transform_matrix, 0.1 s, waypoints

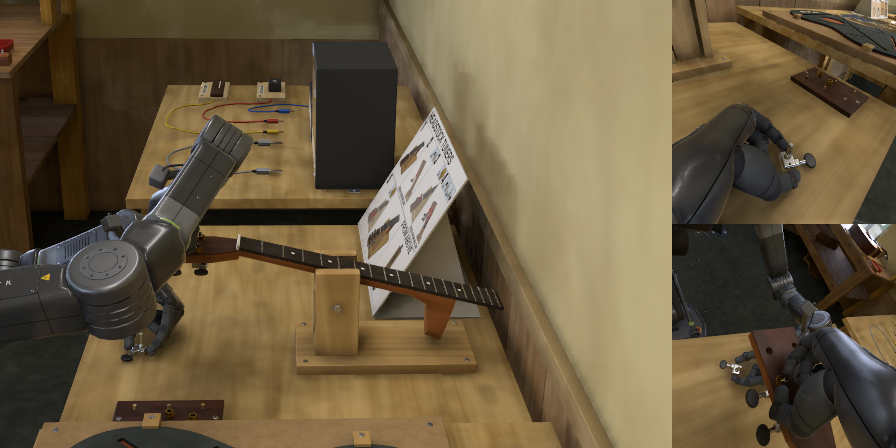R 498 4 194, 0 0 -100, -49 87 0, 6, tips 17 32 106, 18 63 108, 6 43 74, -10 40 66, -21 39 59. L 442 45 14, -47 -55 -69, -75 66 -2, 15, tips 15 -27 124, 15 -70 125, 6 -45 63, -10 -43 56, -22 -42 51. Base. Camera 295 -1468 865, 28 88 -39, 96 -30 2
right matrix: -0.870 -0.493 -0.004 0.498 -0.493 0.870 0.000 0.004 0.003 0.002 -1.000 0.194; gripper: 0.006; thumb: 0.017 0.032 0.106; index: 0.018 0.063 0.108; middle: 0.006 0.043 0.074; ring: -0.010 0.040 0.066; little: -0.021 0.039 0.059
left matrix: -0.473 -0.747 -0.468 0.442 -0.506 0.665 -0.550 0.045 0.722 -0.024 -0.692 0.014; gripper: 0.015; thumb: 0.015 -0.027 0.124; index: 0.015 -0.070 0.125; middle: 0.006 -0.045 0.063; ring: -0.010 -0.043 0.056; little: -0.022 -0.042 0.051
base: 0.000 0.000 0.000

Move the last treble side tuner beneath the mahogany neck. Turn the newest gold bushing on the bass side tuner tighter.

right matrix: -0.435 -0.900 -0.005 0.496 -0.900 0.435 0.001 0.005 0.002 0.005 -1.000 0.194; gripper: 0.001; thumb: 0.017 0.037 0.106; index: 0.019 0.056 0.108; middle: 0.006 0.044 0.074; ring: -0.010 0.040 0.065; little: -0.020 0.038 0.058
left matrix: -0.470 -0.755 -0.458 0.443 -0.518 0.656 -0.549 0.047 0.715 -0.021 -0.699 0.016; gripper: 0.019; thumb: 0.015 -0.022 0.124; middle: 0.006 -0.044 0.066; ring: -0.010 -0.042 0.058; little: -0.021 -0.041 0.052
